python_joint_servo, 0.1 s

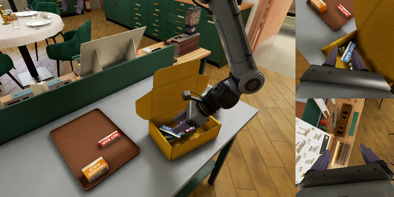R joints 55 22 -55 80 -72 -23 -127, 571 -22 369, 20 46 -86, 95 -30 6, 94. L joints -44 60 -74 60 68 10 -96, -56 558 120, 62 -4 -78, -7 -100 0, 45. Torso joints 774. Base. Camera -7 1041 628, 10 -77 -63, -99 -13 0
right.servo_j([0.962, 0.391, -0.963, 1.400, -1.255, -0.399, -2.220])
right.gripper.move(0.094)
left.servo_j([-0.763, 1.041, -1.283, 1.053, 1.182, 0.177, -1.671])
left.gripper.move(0.045)
torso.move(0.774)
base.move(0.000, 0.000, 0.000)

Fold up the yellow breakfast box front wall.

left.servo_j([-0.794, 1.076, -1.258, 1.143, 1.136, 0.064, -1.609])
